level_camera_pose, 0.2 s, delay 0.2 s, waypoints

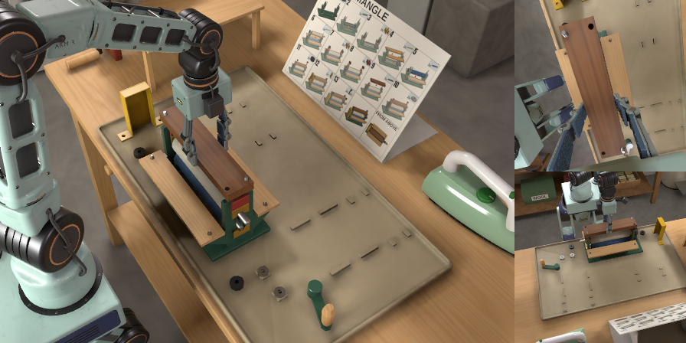R -99 902 859, 0 100 0, 83 0 56, 59. Base. Camera 1112, 0 75 66, 100 0 0
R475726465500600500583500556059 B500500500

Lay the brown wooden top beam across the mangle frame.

R475728465501600500583499556050
